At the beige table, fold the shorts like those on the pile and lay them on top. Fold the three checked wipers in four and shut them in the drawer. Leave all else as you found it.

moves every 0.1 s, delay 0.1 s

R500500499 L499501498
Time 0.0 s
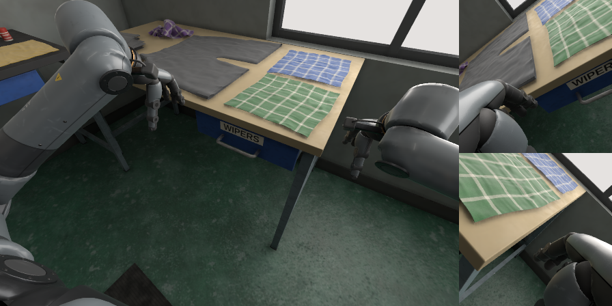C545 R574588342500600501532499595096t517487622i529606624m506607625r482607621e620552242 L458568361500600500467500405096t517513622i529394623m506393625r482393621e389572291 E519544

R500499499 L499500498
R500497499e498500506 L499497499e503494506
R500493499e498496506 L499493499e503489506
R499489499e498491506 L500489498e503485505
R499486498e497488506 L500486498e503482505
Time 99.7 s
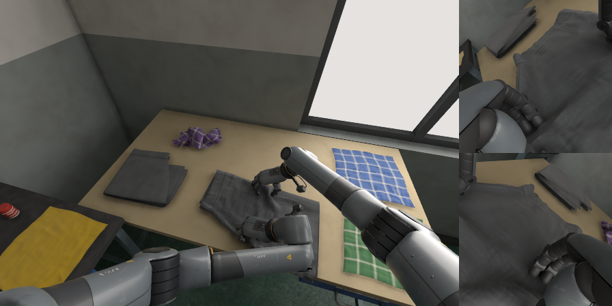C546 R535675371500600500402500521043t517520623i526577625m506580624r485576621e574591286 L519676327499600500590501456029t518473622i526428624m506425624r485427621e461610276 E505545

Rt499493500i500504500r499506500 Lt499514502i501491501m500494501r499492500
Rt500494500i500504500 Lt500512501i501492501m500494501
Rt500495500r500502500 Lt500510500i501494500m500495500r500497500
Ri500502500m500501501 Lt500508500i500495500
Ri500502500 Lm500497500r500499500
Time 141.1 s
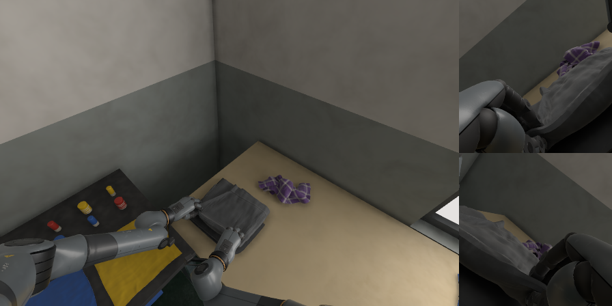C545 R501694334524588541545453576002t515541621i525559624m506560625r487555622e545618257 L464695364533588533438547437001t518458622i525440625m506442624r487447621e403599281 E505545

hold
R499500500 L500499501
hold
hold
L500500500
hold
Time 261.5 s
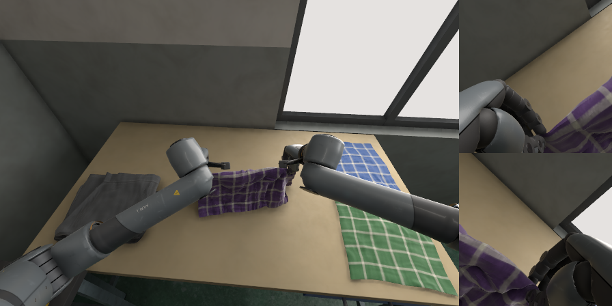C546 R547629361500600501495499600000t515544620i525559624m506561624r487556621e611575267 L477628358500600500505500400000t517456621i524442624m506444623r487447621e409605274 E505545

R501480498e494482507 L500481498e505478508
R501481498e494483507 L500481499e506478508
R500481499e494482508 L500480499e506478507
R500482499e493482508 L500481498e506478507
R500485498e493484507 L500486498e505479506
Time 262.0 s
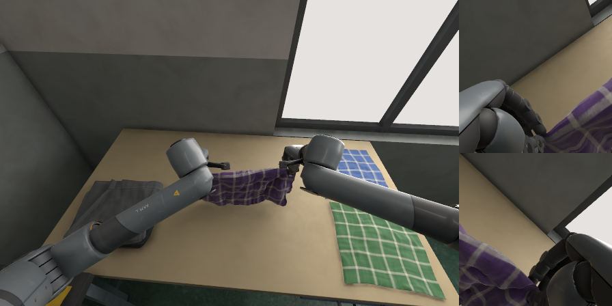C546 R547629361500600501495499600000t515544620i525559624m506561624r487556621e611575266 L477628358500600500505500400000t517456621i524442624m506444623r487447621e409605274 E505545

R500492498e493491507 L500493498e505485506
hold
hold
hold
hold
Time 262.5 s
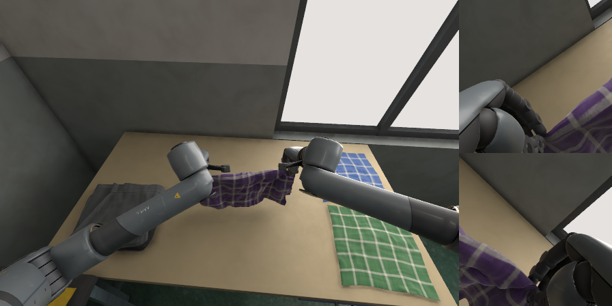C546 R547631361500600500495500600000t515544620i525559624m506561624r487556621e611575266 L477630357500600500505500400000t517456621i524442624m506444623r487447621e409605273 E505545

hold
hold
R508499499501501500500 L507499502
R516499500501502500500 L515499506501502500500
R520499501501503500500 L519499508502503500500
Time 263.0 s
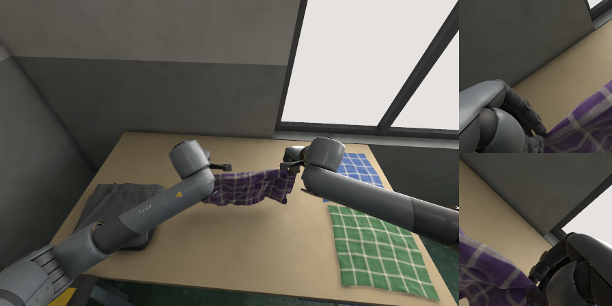C546 R549630361501600501496499600000t515544620i525559624m506561624r487556621e612574266 L479630358500600500504500400000t517456621i524442624m506444623r487447621e410605274 E505545

R520499501502503501500 L519499508502503501500
R519499500502503500500 L518499507502503500500
R518499500502503500500 L517499507502503500500
R518499500502503500500 L518499507502503500500
R519498501502503500500 L518499508502502500500
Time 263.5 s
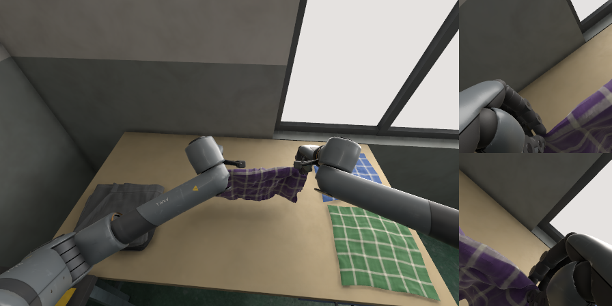C546 R559630363500600504501496600000t515544620i525559624m506561624r487556621e615572261 L488629363500600504499504400000t517456621i524442624m506444623r487447621e416604279 E505545

R519499501 L518499508502502500500
R519499500501502500500 L518499507502503500500
R518499500502503500500 L518499507502503500500
R519498501502503500500 L517499507502503500500
R518499501502503500500 L517499507502503500500
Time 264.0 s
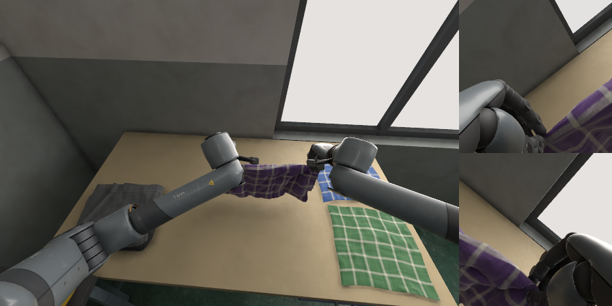C546 R569629364500600507506493600000t515544620i525559624m506561624r487556621e617570257 L498629369500600507494507400000t517456621i524442624m506444623r487447621e423603285 E505545

R517499500502503500500e498498506 L516499507
R511499499 L511499503501501499500
R504499499
hold
hold
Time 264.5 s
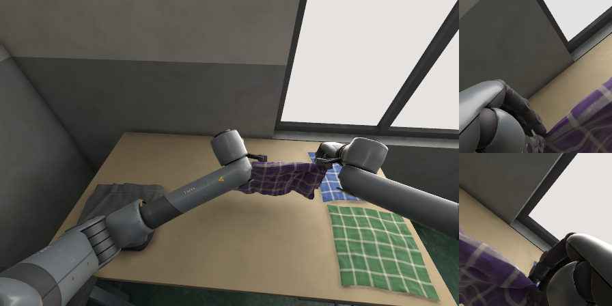C546 R574628365500600509509491599000t515544620i525559624m506561624r487556621e619568255 L504628371501600508492508401000t517456621i524442624m506444623r487447621e428602288 E505545

hold
L500501499
hold
R501500497
hold
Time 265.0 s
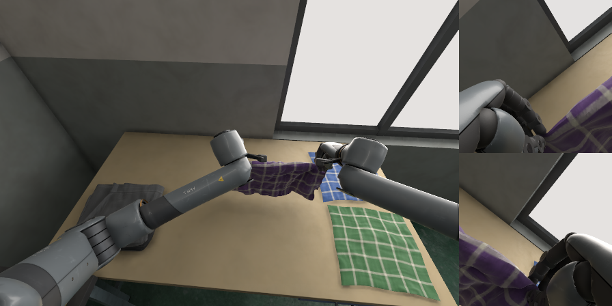C546 R574628365501600509509491599000t515544620i525559624m506561624r487556621e619568255 L503628371501600508492508401000t517456621i524442624m506444623r487447621e428602287 E505545

hold
hold
hold
hold
hold
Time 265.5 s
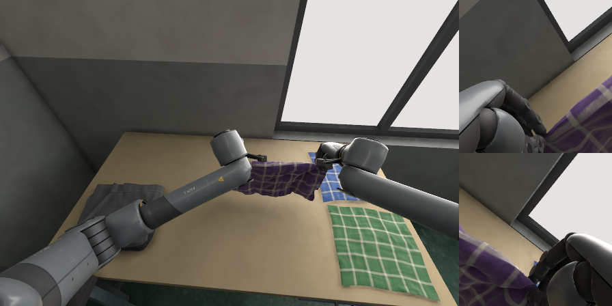C546 R574628364501600509509491599000t515544620i525559624m506561624r487556621e619568255 L504628371501600508492508401000t517456621i524442624m506444623r487447621e428602287 E505545

R500507497501500500500 L500507497501501500500
R500514495502500500500 L500514496502501500500
R500517493502500500500 L499517494502500500500e501501500
R500516492503500500500 L499515492503500500500e500501499
R499514489503500500500 L499514489503500500500
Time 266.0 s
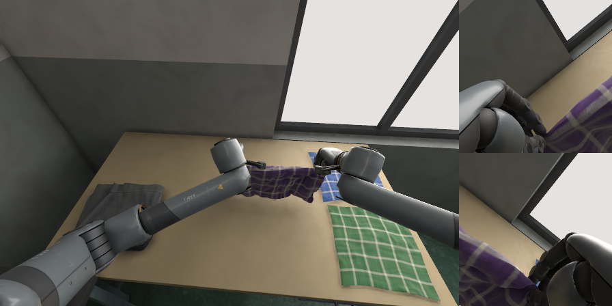C546 R574634363501599512509488599000t515544620i525559624m506561624r487556621e619571252 L503634370501599512491512401000t517456621i524442624m506444623r487447621e426604285 E505545

R499513485503500500500 L499513485503500500500
R499512482504500500500 L499512481504500500500
R499511479504501500500 L498511479504500500500
R499510479503501500500 L498511479503500499500
R499509479503500499500 L498509480503500499500
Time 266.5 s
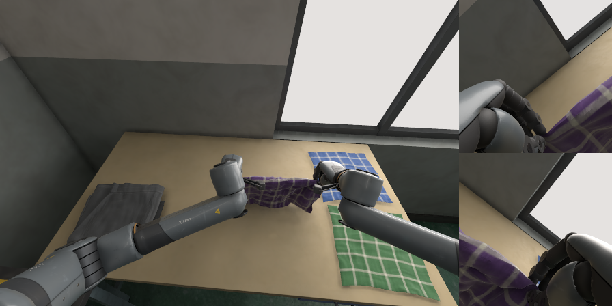C546 R573640354501598518509482598000t515544620i525559624m506561624r487556621e620575245 L503641361502598518491518402000t517456621i524442624m506444623r487447621e422608277 E505545

R499509479503500499500 L498509479503500500500
R498509479503500500500 L498509478503500500500
R499509478503500500500 L499509478503500500500e496502494
R499509479503500500500 L499509480503500500500
R499507486502500500500 L499506487
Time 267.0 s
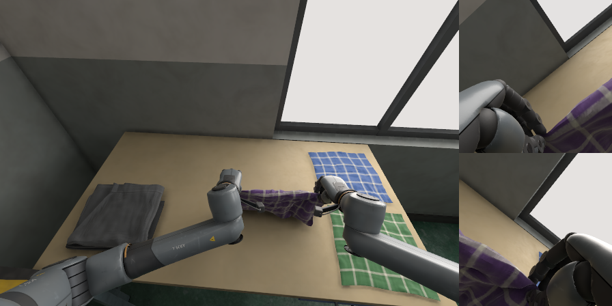C546 R573644345502597523509477597000t515544620i525559624m506561624r487556621e620577237 L502645352502597523492523403000t517456621i524442624m506444623r487447621e419611271 E505545

hold
hold
hold
hold
hold
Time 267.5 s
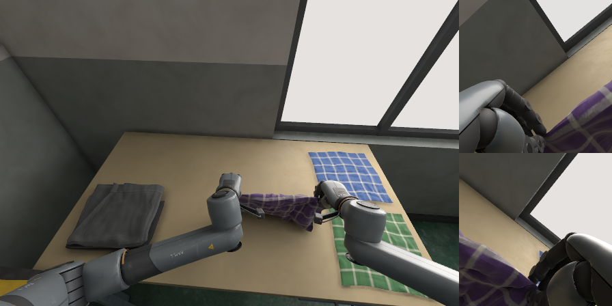C546 R572646343502597524509476597000t515544620i525559624m506561624r487556621e620578234 L502646350502597524492524403000t517456621i524442624m506444623r487447621e418611269 E505545

hold
L500500498
hold
hold
hold
hold
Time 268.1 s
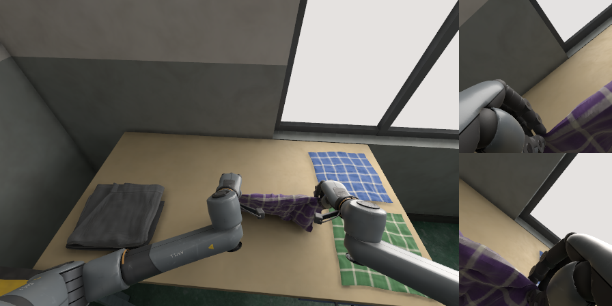C546 R572645343502597524509476597000t515544620i525559624m506561624r487556621e620578234 L502645350502597524492524403000t517456621i524442624m506444623r487447621e418611269 E505545

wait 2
L500500499
hold
R501502497501500500500 L500502497
R500508492502500500500 L499508492502501500500
R500513487503500500500 L499513488504501500500
R499515484504500500500e495512497 L499514485504500500500
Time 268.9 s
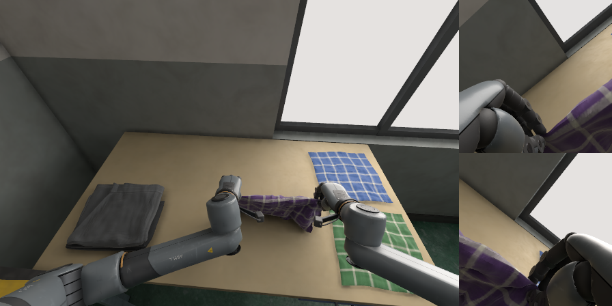C546 R572647341502597526509474596000t515544620i525559624m506561624r487556621e620579233 L501647348502597525491525404000t517456621i524442624m506444623r487447621e417612268 E505545

R499513483504500500500e495511496 L499513483503500500500
R499512482503500500500 L499511482503500499500
R499510481503500500500 L498510481504500499500
R499509479504500499500 L498509479504500500500
R499508477504500499500 L498508477504500500500
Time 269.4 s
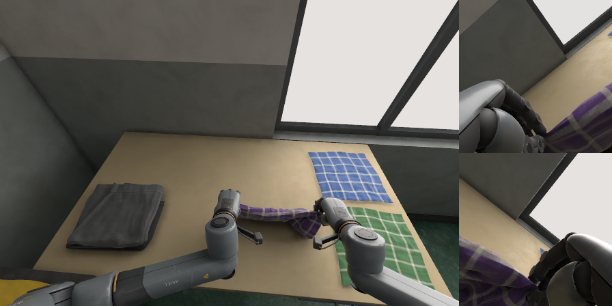C546 R571654332503594533508467594000t515544620i525559624m506561624r487556621e618583223 L501654339503595532492533406000t517456621i524442624m506444623r487447621e414614259 E505545

R498508476504500500500 L498507476503500500500e497500494
R498507476504500500500 L498506476503500500500e496500495
R499506475503500500500 L498506476504500500500
R499504477503500500500 L498505478503500500500
R500503485 L499503486m500506498
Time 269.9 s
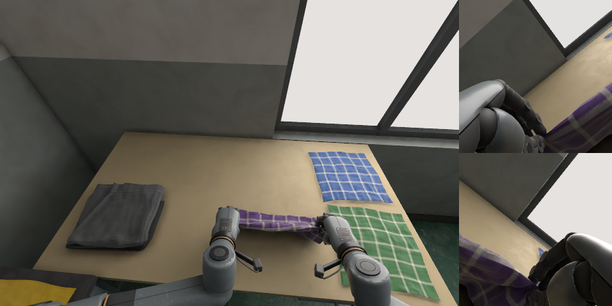C546 R570656321503592538508462592000t515544620i525559624m506561624r487556621e617583214 L500656328503592538492538408000t517456621i524442624m506444623r487447621e411614253 E505545

Re500503508
hold
R501501500
Lt503480491
hold
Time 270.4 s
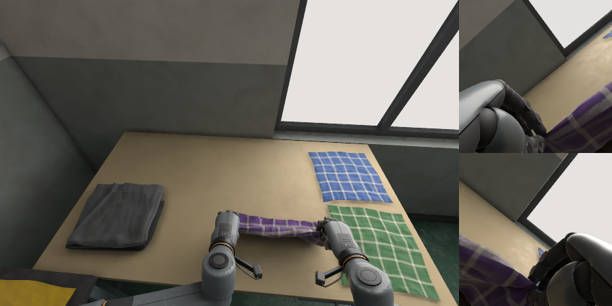C546 R570657319503592539508461592000t515544620i525559624m506561624r487556621e617582212 L499657326503592538492538408000t517456621i524442624m506444624r487447621e411615251 E505545

L500500498501500500500
R500505495501500500500 L500505495i499516494r500501500
R500512490502500500500 L499512490502500500500
R500516485503501500500 L499515485503500499500m500507497
R499516483504501500500 L499516483504500499500t503480490i499517493
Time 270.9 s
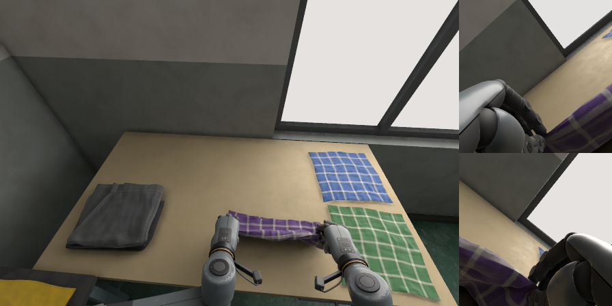C546 R570659317503591541508459591000t515544620i525559624m506561624r487556621e616584210 L499659323503592540492540409000t517456621i524442625m506444624r487448621e410615250 E505545

R499516482504500499500 L498517483504500500500
R499517482503500500500 L499517483503501500500
R500519482503500500500 L499518482503501500500e502500500
R500520480503500500500 L498520479503500500500e503501499
R499519478503500500500 L498519479503500499500e504502498
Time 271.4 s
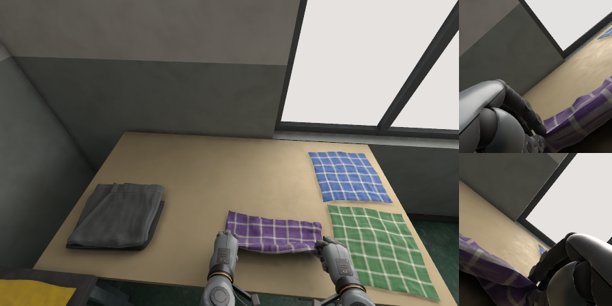C546 R569668308504588546508453588000t515544620i525559624m506561624r487556621e612587205 L499668315504589546492546412000t517456621i524442625m506444624r487448621e410615245 E505545

R498518479503500500500 L499517480503500499500e504503498
R499515482503500500500 L499514482503500500500
R500511486 L499511486
R500508489 L499508490500500500500
R500506491 L499506492
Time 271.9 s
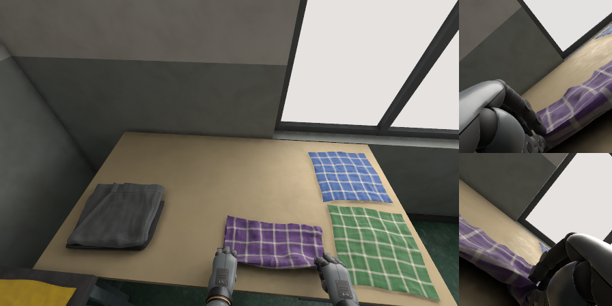C546 R569675300504586550508450586000t515545620i525559624m506561624r487556621e610589202 L498675306504587550492550414000t517456621i524442625m506444624r487448621e411616242 E505545

R500504494 L499504494
hold
hold
hold
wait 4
Rt505516493 Lt503481491i499516494m500506497
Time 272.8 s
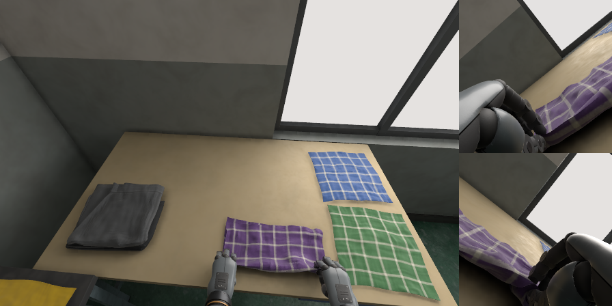C546 R568677298504586550508450586000t515545620i525559624m506561624r487556621e610589201 L498677305505587549492550414000t517456621i524442625m506444624r487448621e411616241 E505545

Rt504509497i499490496m500495498r500501500 Lt502489495i499511496m500503498r500498500
Rt502497502i500496499m500498500r500503500 Lt500502501i500503499m500499500r499494500
Rt502490503i500500501m500499500r500504500 Lt500510502i500498500m500497501r499493500
Rt502490503m500500501 Lt500511502m500497501
Rt501491503i500502501 Lt500509502
Rt500493501i500504500m500503500r500504500 Lt500506501i500497500m500497500r500497500
Ri500505500m500504500r500505500 Lt500505500i500495500m500495500r500495500
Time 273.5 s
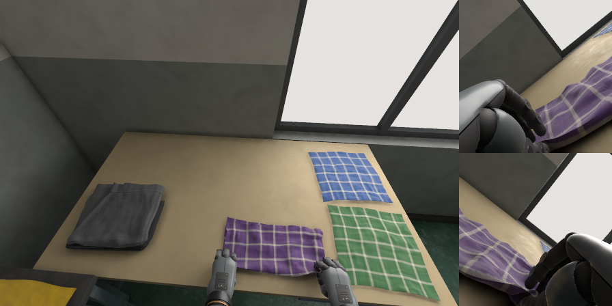C546 R568677298504586550508450586010t517533624i525559625m506560625r486559621e610589201 L498677305505587549492550414009t517466623i525440625m506440625r486441621e411616241 E505545

R501501498m500504500
hold
hold
hold
Rt500498500i500502500m500502500r500503500 Lt500504500i500496500m500496500r500496500
R500501498t500495500i500505500m500505500r500505500 L500501498t500505500i500495500m500495500r500495500
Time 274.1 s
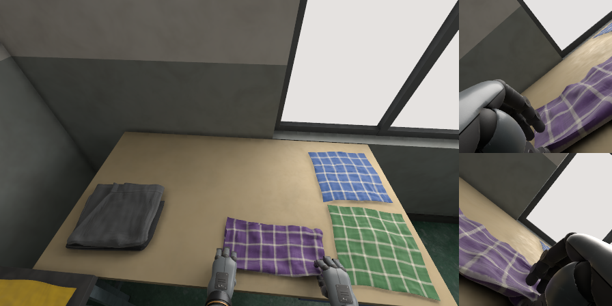C546 R568677298504586550508450586019t517529624i525564625m506564625r486564621e610589201 L498677305505587549492550414019t517471623i525435625m506435625r486435621e411616241 E505545

R500500496t500498500i500502500m500502500r500502500 L500500496t500503500i500497500m500497500r500497500
R500499492t500496500i500504500m500504500r500503500 L500499492t500503500i500498500m500498500r500497500
R500497488t500498500i500502500m500502500 L499497488t500503500i500498500m500498500r500497500
R499495486t500497500i500503500m500503500r500503500 L499495486i500498500
R499492487499500499500 L499492487t500503500i500497500m500497500r500497500
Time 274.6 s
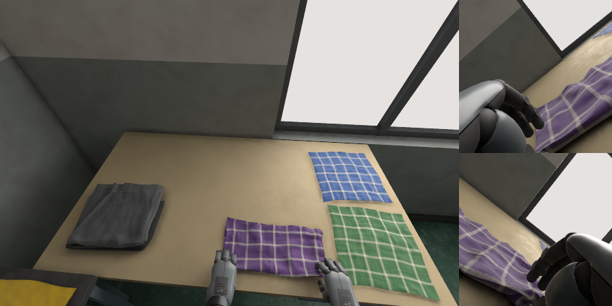C546 R568675294504587550508450586029t517524624i526570625m506570625r485570621e610588200 L497675301504587549492550413030t517477623i526430625m506430625r485429621e410616240 E505545

R500489491498500500500t500496500i500504500m500504500r500504500 L500488491498500500500t500503500i500497500m500497500r500497500
R500486495496500500500t500497500i500502500m500502500r500502500 L500485495496500501500t500503500i500497500m500497500r500497500
R500483497495500500500t500495500i500504500m500504500r500505500e508488504 L500483498495500501500t500504500i500496500m500496500r500497500
R501481499495500501500t500498500i500502500m500502500r500502500e509486504 L499481499495500501500r500497500
R503481502494500501500t500495500i500505500m500505500r500505500e508487506 L499481502494500501500t500504500i500496500m500496500r500496500
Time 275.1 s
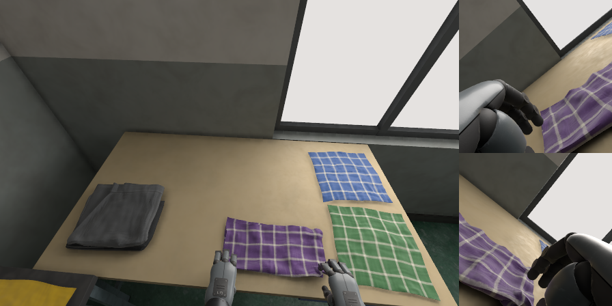C546 R568668291504590544508455589038t516520624i526574625m506574625r485575621e613581198 L497668298504590544492544411039t517481623i526425625m506425625r485425621e407615237 E505545

R504482505493500500500t500498500i500502500m500502500r500501500 L498482506493500501500
R506482508492500500500t500495500i500504500m500504500r500504500 L497482510492499501500t500504500i500496500m500496500r500496500e498499512
R508482512491500501500t500498500i500502500m500502500r500502500 L496481514491499501500
R509481516491500501500t500495500i500505500m500504500r500505500 L495480518491500501500t500504500i500496500m500496500r500497500
R509483515493500500500m500503500 L495483517493500500500
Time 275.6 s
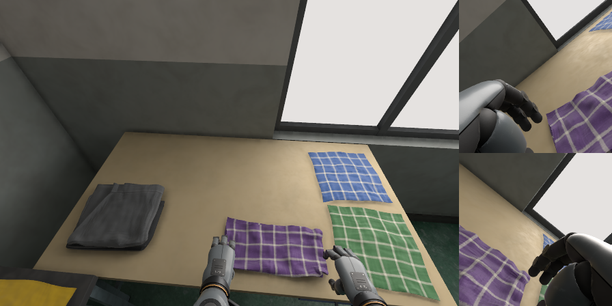C546 R570657296502595531509469595047t516515624i526579625m506579625r485579621e619571201 L496657303502595530492530405049t517486623i527420625m506420625r484420621e405613238 E505545

R506491507496500500500 L498491509
hold
L500500498500500501500
hold
R501501498
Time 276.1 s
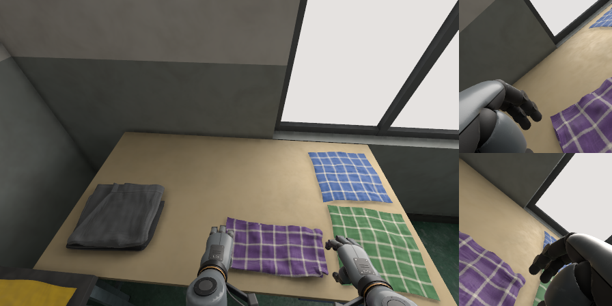C546 R572654299502597526508474596054t516512624i527582625m506582625r484582621e621566205 L495654307502597525491525404054t516488623i527418625m506418625r484418621e405613241 E505545

R501501499
Rt501502500m500499500r500499500 L500502499t500498500i500501500m500501500r500501500
R492507498t501503500r500498500 L502508499499500500500t500496500
R480514498t501507499i500498499m500498499r500496500 L506516500498500500500t500499500
R474518499t500502500m500497500 L508521500497500500500t500499500i500501500r500503500
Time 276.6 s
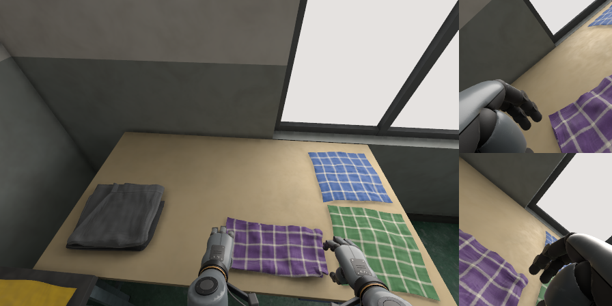C546 R569656299502597526509474596051t517514624i527582625m506581625r484581621e621568205 L495656307502597524491524403051t517486623i527419625m506418625r484419621e405613241 E505545

R474520499t500502500m500498500r500496500e486540509 L508522500496500500500t501493500i500504500m500502500r500505500
R478521499t500508499i500495500m500497500e487534510 L507522500496500500500t500497500i500503500m500503500r500503500
R483520499t500502500i500497500m500497500r500497500e487530509 L506521500496500500500t500497500m500502500r500503500
R487520499t500501500i500499500m500499500e488526509 L505521499497500501500t500491499i500506499m500504499
R489520499t500504500i500497500m500497500r500498500e488523509 L504521499498500501500t500498500i500504500m500503500r500503500
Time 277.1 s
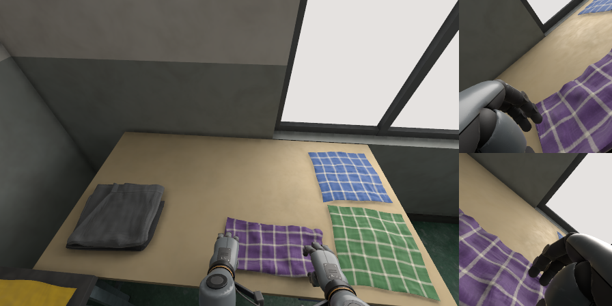C546 R557666300502597526509474596040t517520623i526577624m506577624r485576621e613585205 L499667307502599517492517402044t517482623i526422625m506421625r485424621e410616242 E505545

R492520499t499500500e489520509 L504520499498500500500t500499500i500502500m500501500
R494520499t500503500i500498500m500499500e490518509 L503519499498500500500t500503500
R496515499t500498500i500499500m500499500e493513509 L501513499498500500500m500502500r500500499
R499507498 L500506499i500501500m500503500
hold
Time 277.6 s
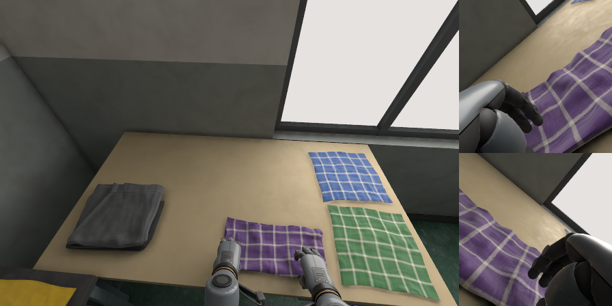C546 R553675300502597526509474596037t517521623i526574624m506574624r485574621e608594206 L500676307501599513492513401039t517480623i526425625m506424624r485426621e413617243 E505545

hold
R501504498 L500503499r500500501
R501507499 L500507499
R501507499 L500508499
R501506499 L501506499
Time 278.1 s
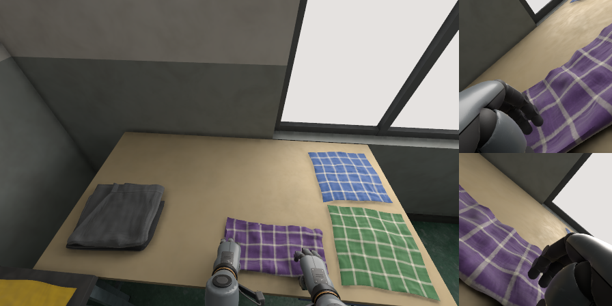C546 R554676300502597526509474596038t517520623i526574624m506574624r485574621e608594206 L500678307501599513492513401037t517480623i526426625m506426624r485426621e413617243 E505545

R500504498
L500502499
hold
hold
R501503499 L500502498
R501504499 L500503498
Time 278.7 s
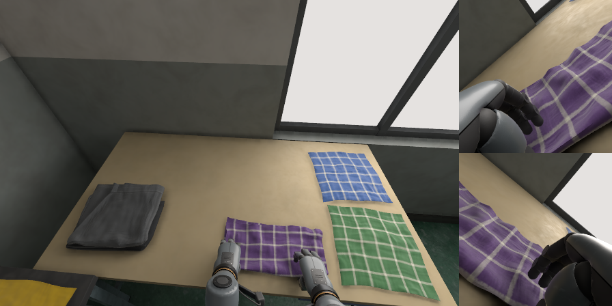C546 R553677300502597526509474596038t517520623i526574624m506574624r485574621e607595206 L500679307501599513492513401037t517480623i526426625m506426624r485426621e414617243 E505545

hold
hold
L500501499
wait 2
R501503498 L500502499
R501504498 L500503499
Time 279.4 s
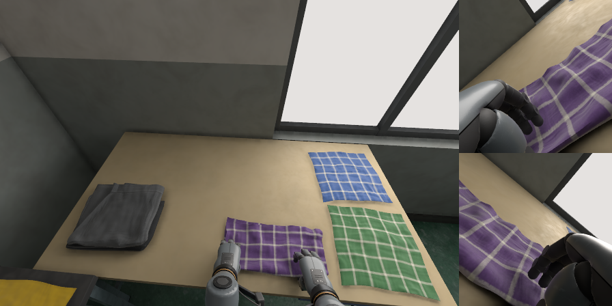C546 R554678300502597526509474596038t517520623i526574624m506574624r485574621e607595206 L500679307501599513492513401037t517480623i526426625m506426624r485426621e414617242 E505545

L500503499
R500502499
hold
Lt500500501
hold
R501502499 L500503499
R501504499 L500504499t500501500
Rt500499500 L500505499
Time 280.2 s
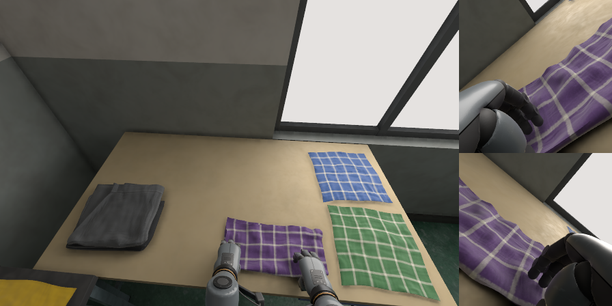C546 R554679300502597526509474596037t517520623i526574624m506574624r485574621e607596206 L500680307501599513492513401037t517480624i526426625m506426624r485426621e414618243 E505545

Rt500499501 Le502501510
Rt500498501
hold
R501504499t500501500i500498500m500498500r500498500 Lt501499500i500502500m500502500r500502500
Rt500503500i500499500m500499500r501494500 Lt501496500m500501500r501506500
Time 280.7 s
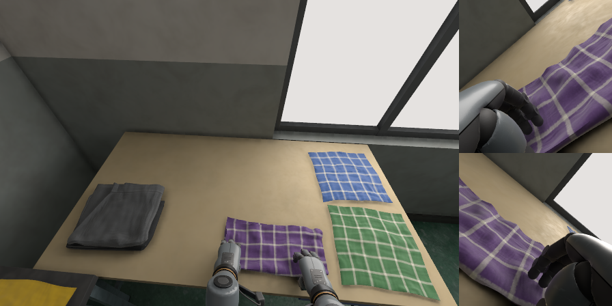C546 R554679300502597525509475596037t517520624i526574624m506574624r485574621e607596207 L501680308501599513492513401037t516480623i526426625m506426624r485426621e414617244 E505545

Rt501507499i500497500m500498500 Lt501491499i500504500m500502500
Rt501511498i500495499m500497499 Lt501487498i500506499m500503499
Rt500498500i500499500m500499500r500503500 Lt500501500i500499500m500501500r500497500
Rm500501500 Lt500506501
Rt499492502i500502501 Lt500509502
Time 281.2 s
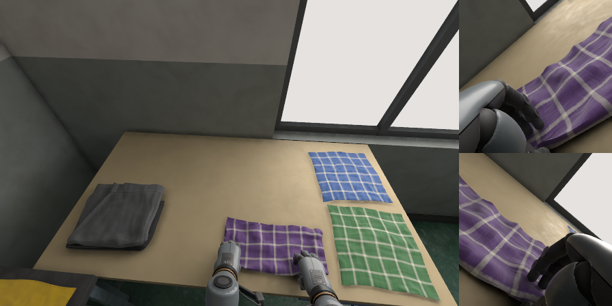C546 R553680300502597525509475596025t517528622i526570624m506571624r485569621e607596206 L500680307501599513492513401024t517471622i526431624m506429624r485431621e414617244 E505545

Rt500493501 Lt500509501i500499500
Rt500498500r500496500 Lt500503501i500501500r500505500
Rt500504499i500497499m500498500r501494500 Lt500497500i500503500m500501500r501506500
Rt501509499i500494499m500497500 Lt500492498i500505499m500503499
Rt501510499i500494499 Lt501491498i500505499
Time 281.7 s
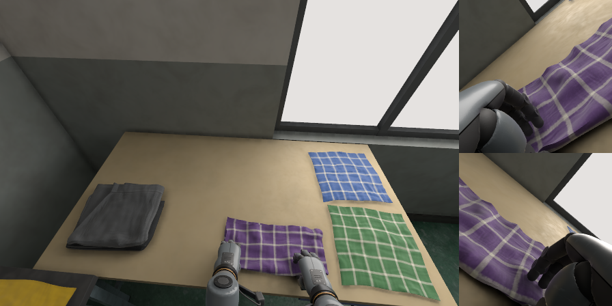C546 R554679300502597526509474596028t517526623i526570624m506571624r486568621e607596206 L501680308501599513492513401028t517474623i526430624m506429624r486433621e414617244 E505545

Rt501514497i499492499m500496499r500498500 Lt501489498i500506499m500504499r500502500
Rt501511497i499493499m500495499r500497500 Lt501491498i500505499
Rt500505498i500496499r500497500 Lt500494499i500504499m500503500r500502500
Rt499499501i500499500r500496500 Lt499511503i500496502m500499502r500497500
Rt499496502i500501501 Lt499510503i500495502m500498501r500500499
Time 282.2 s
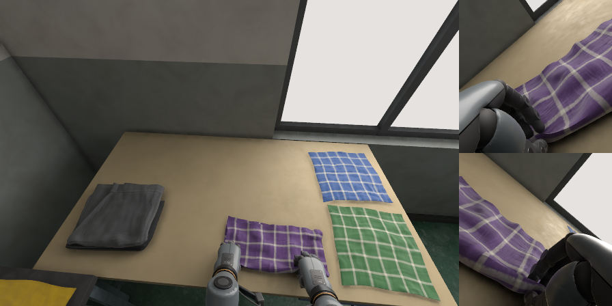C546 R554680300502597526509474596007t518540620i525561623m506566623r486564621e607596206 L500681307501599513492513401009t518461620i525437623m506434623r486435621e414617244 E505545

Rt499496502i500502501m500500501 Lt499509502i500498501m500501500r500499500
Rt500496502m500499501r500498500 Lt499506502m500502500
Rt500499501i500499500 Lt499503501i500503500r500502500
Rm500498500r500498500 Lt500501501i500501500m500499500r500505500
Ri500499500r500498500 Lt500496499i500504499m500501499r500505500
Rt500499500r500498500 Lt501491497i500506498m500503499r500504500
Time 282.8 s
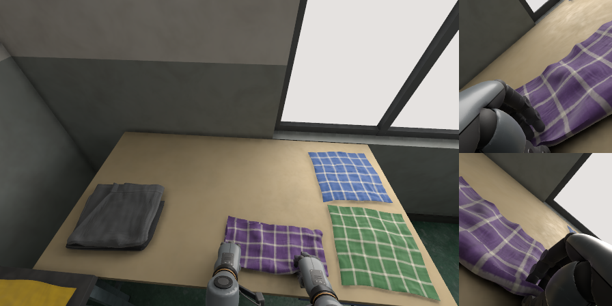C546 R554680300502597526509474596011t517535623i525562624m506564624r486560621e606596206 L501680308501599513492514401017t517468623i525435625m506434624r486436621e414617244 E505545

Rt500501500i500499500m500499500 Lt501489497i499507498m500504499
Rt500504499i500498500m500498500 Lt501486495i499508498m500504499
Lt501488496i499507498m500504499
Ri500498500r500499500 Lt500494498i500503499r500501500
Rt500503499i500498499m500498499 Lt501492497i500505498m500503499r500502500
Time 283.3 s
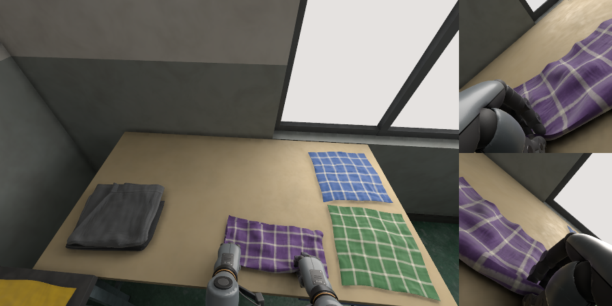C546 R553680300502597526509474596006t517538622i525560624m506562624r486558621e606596206 L500681307501599513492513401000t518457620i525442623m506438623r486440621e414617244 E505545

Rt501507498i500495499m500497499r500499500 Lt501490496i499507498m500504499r500502500
Rt501510497i500494498m500496499r500499500 Lt502487495i499509497m500505499
Rt502516493i499491496m500495498 Lt502485493i499511496m500506498r500501500
R501502498t502518492i499489496m500494498r500498500 Lt502484493i499512496m500506498r500501500
Rt502519491i499488496m500494498 Lt502483493r500502500
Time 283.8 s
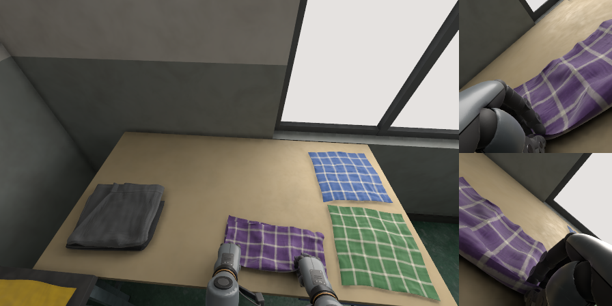C546 R554680300502597526509474596000t518542621i525558623m506559623r487557621e607596206 L500681307501599513492513401000t518456620i525442623m506440623r486442621e414617244 E505545

Rt502519491 Lt502483492m500506498
R500501499t502520491i499487495m500494498 Lt502482492i499513495m500507498
Rr500499500 Li499514495r500501500
Rt502521491i499486495m500493498 Lr500501500
Rt502521490 Lt502481491m500507497
Rm500493497r500499500 Li499515494r500501500
Rt503522490i499485494m500493497 Lr500501500
Rr500499500
Rm500493497
Rr500499500
hold
L500500499
R501496500 L500496499
